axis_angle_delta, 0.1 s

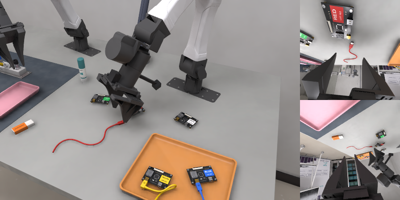R 468 -103 163, 12 61 -78, -99 17 -2, 26. L 360 204 48, 52 -25 -82, 43 90 0, 75. Camera 781 602 531, -65 -45 -61, -57 82 0

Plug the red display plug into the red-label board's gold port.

right position: 0.0 0.0 0.0; rotation: 0.16 0.50 -0.85 0.1
left position: 0.0 -0.1 -0.4; rotation: 0.39 0.04 -0.92 0.5; gripper: 5.8
